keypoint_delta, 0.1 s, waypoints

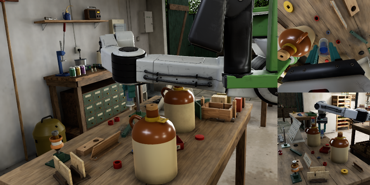R -60 252 1018, 0 100 0, -47 0 88, 37. Base. Camera 551, -2 24 97, 100 8 0

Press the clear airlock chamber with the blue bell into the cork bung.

R500500501494499509506500488 B481502500
